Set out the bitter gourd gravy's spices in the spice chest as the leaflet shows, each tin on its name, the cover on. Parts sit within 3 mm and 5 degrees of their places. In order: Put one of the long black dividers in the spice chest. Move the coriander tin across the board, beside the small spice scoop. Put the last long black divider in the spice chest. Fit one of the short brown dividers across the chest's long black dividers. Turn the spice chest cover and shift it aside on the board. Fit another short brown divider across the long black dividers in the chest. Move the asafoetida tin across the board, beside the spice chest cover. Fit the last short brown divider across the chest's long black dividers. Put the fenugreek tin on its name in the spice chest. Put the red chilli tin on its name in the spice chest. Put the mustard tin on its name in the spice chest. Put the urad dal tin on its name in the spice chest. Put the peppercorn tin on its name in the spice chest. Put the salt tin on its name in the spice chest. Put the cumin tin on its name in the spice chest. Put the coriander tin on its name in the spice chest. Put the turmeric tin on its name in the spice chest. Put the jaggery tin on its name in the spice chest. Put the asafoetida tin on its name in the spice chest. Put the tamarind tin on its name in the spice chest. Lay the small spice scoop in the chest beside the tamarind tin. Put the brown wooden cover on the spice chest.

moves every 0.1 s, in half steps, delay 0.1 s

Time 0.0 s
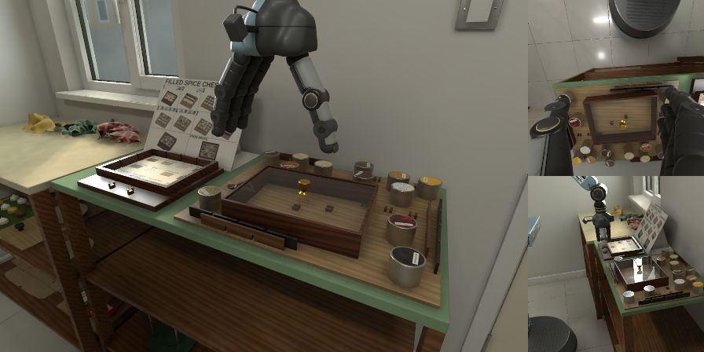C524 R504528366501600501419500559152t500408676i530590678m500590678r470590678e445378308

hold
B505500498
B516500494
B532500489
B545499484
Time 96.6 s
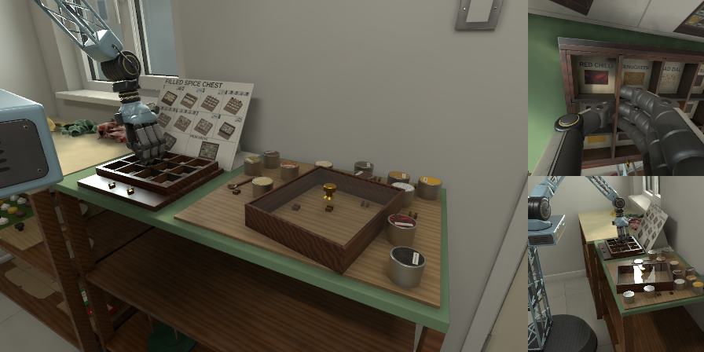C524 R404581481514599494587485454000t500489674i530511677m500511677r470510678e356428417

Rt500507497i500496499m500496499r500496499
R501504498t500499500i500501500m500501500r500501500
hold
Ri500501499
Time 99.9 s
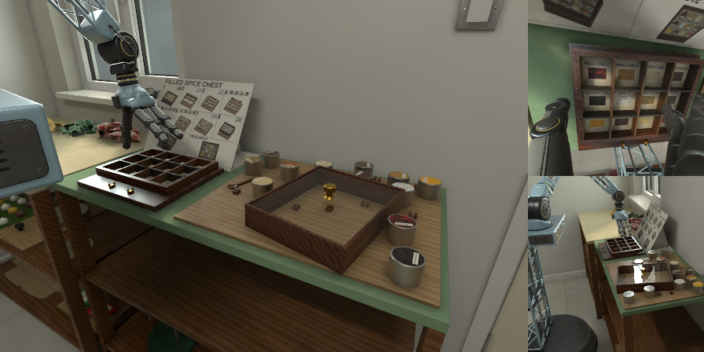C524 R405568481514599494587485454152t500408676i530624657m500590678r470624657e356420412

R572474484501508503500t500508500m500492500e538478504
R607484479501510503500t500510500m500490500
R623492473501512503500t500510499m500490499
R633498472501514503500t500509499m500490499
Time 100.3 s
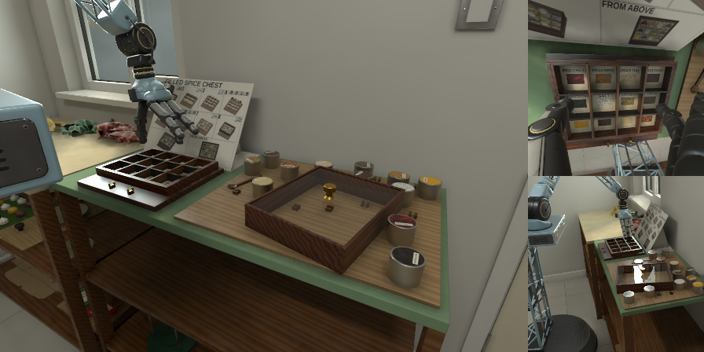C524 R422564477512599494585486449139t500418677i530624657m500580679r470624657e364415413

R633500473502514501500t500507499m500490499
R632500470502514501500t500506500m500490500
R632500470502514501500t500506500m500490500
R634500471502514501500t500507500m500489500e585508522
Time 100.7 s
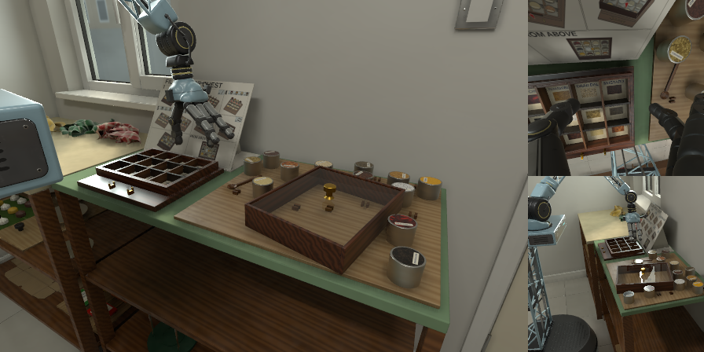C524 R450564471510599494579488440117t500426676i530624657m500567678r470624657e383413418

R633500473501514503500t500508499m500489500e583512521
R631500471502514501500t500508499m500488500
R633498473502514501500t500508500m500488501
R634498471502514501500t500509500m500489500
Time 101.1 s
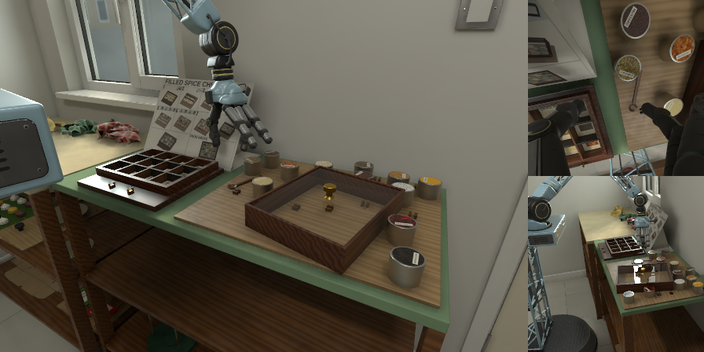C524 R482564464508599493572490431092t500436676i530624657m500551678r470624657e406416423

R633500473502512501500t500509500m500495500
R634502471502514501500t500510500m500496500
R631500471502514501500t500509500
R633498473503514499500t500509500
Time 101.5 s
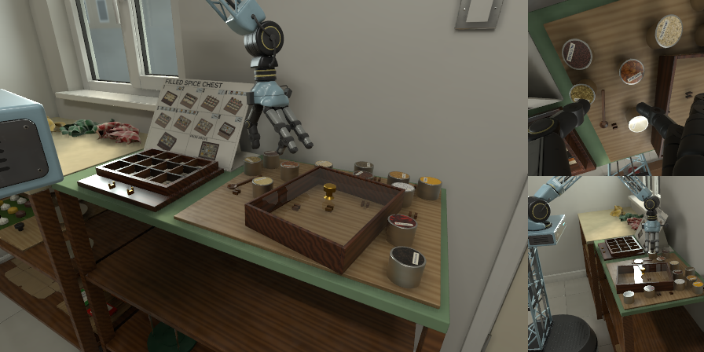C524 R510564458506600493565491425075t500446676i530624657m500545678r470624657e427421424

R631500471503514499500t500502500m500495499e590534499
R634500471502514501500t500512499i500498502m500479496r500496504e593540496
R632502470503512502500t500502500i500500499m500501500r500501500e596542491
R633500473504512501500t500503500m500502501
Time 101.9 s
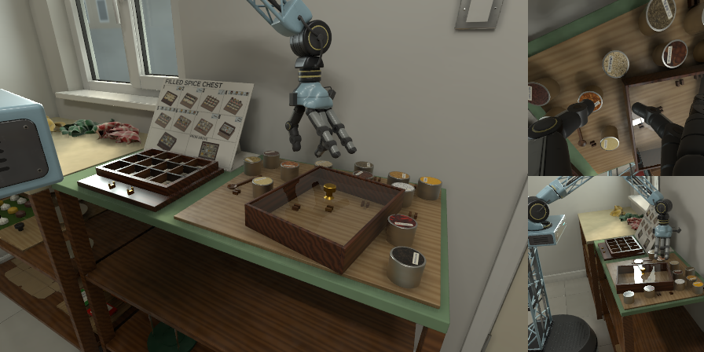C524 R535564453504600493558492419057t500453676i530624658m500533676r470624658e442427424

R631500471503514499500i500502498m500511502
R631500471503514499500i500503497
R634502471504514501500i500503497
R634500471504514501500i500505496
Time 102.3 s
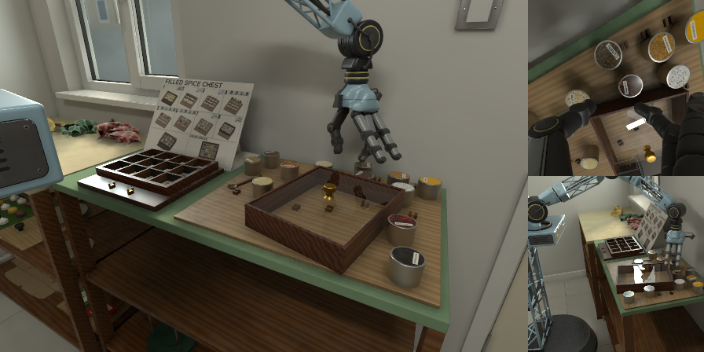C524 R566564447502600495549495413066t500454676i530620661m500543678r470624658e468440419

R629502472503514499500i500503497
R611512477503512499500
R588522481503508499500i500505496
R554526489503504499500i500503497e541550480
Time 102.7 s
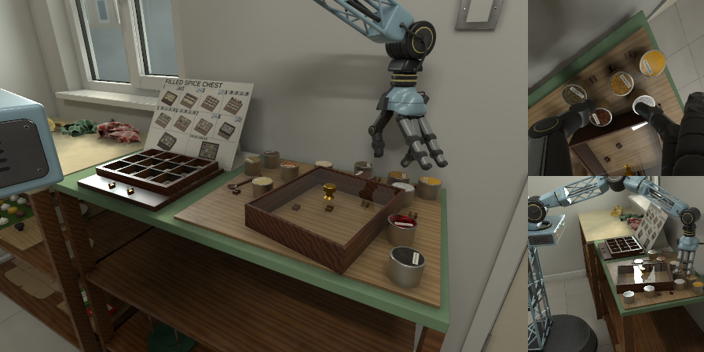C524 R588565442501600495542495409066t500454676i530620662m500543678r470624658e484451412

R519524496
R501516503i500505496
R499508502i500503497
R500504500
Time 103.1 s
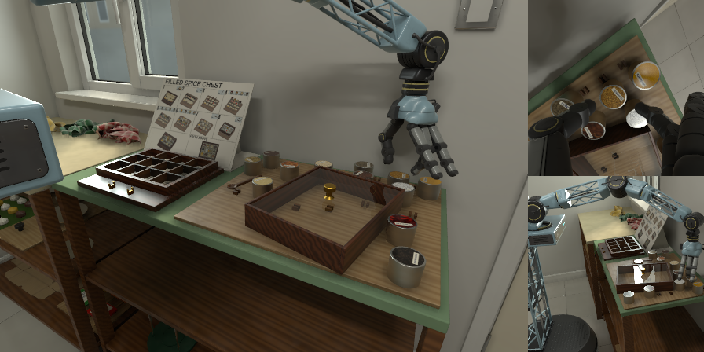C524 R593569441501600496541496409066t500454676i530621660m500543678r470624658e490459409

Ri500505496
Ri500503497
R500500500
Ri500505496
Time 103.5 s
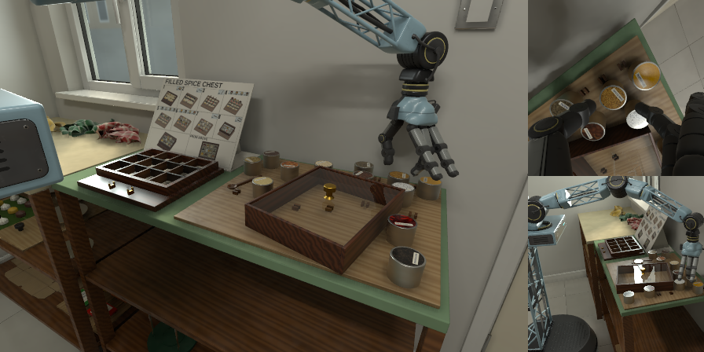C524 R593570441501600497541496409066t500454676i530620661m500543678r470624658e490459409

Ri500503497
R500502500
R501508503i500505496
R499516504500502500500i500505496
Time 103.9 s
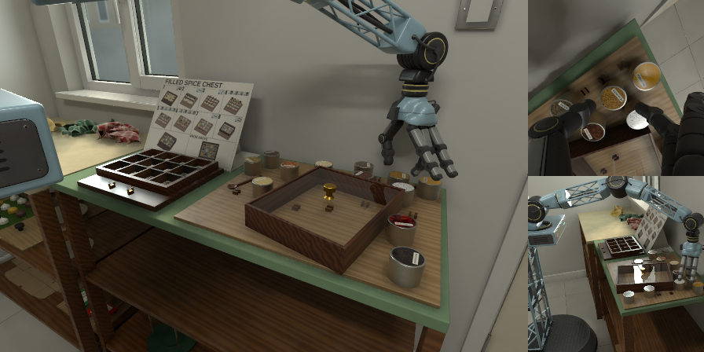C524 R593570441501600497541496409066t500454676i530619662m500543678r470624658e490460409

R499530504
R501538503i500503497
R501532503
R501518503t500502500m500498500r500501499
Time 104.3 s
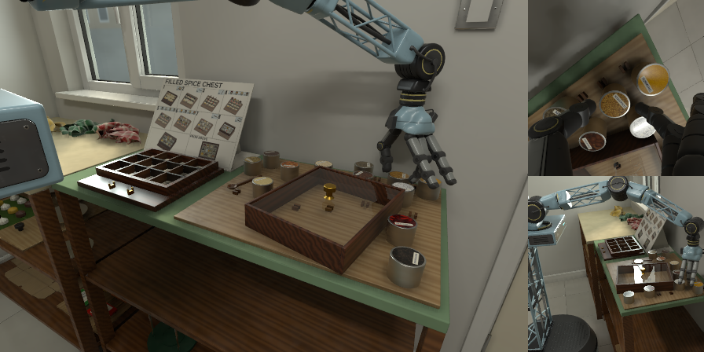C524 R593577442501600496540496409066t500454676i530624658m500543678r470624658e491465409

R500508500t500505500i500501499m500495500
R500504500m500495500
R500504500t500505500m500495500
Rt500505500m500495500
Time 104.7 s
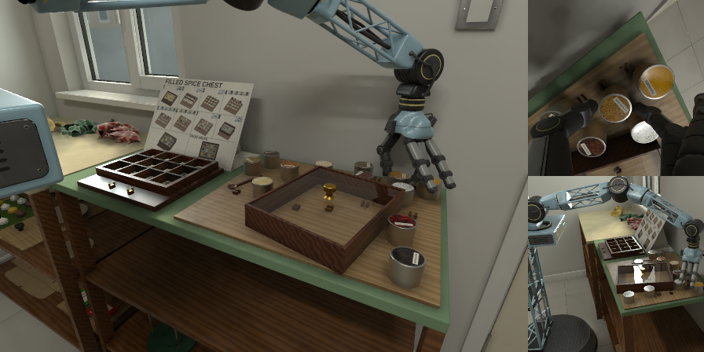C524 R593579442501600496540496409058t500457676i530624657m500539678r470623658e492466409

Rt500505500m500495500
Rt500505500m500495500
Rt500505499i500499501m500491498r500501499
Rt500517496i500494505m500472491r500498502
R498498499t500529490i500493506m500456481r500494505
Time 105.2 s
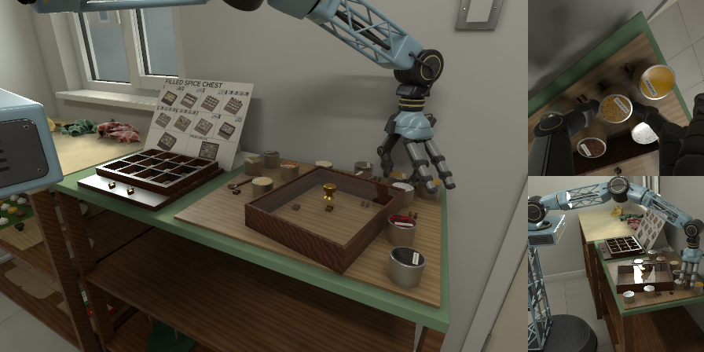C524 R593579442501600496540496409050t500461676i530623658m500534678r470622659e492466409

R498486499t500533489i500492506m500453479r500491507
R497468501500498500500t500534488i500492506m500452478r500491507
R488440499500490500500i500492506r500494504
R472420498500480500500i500492505r500497502
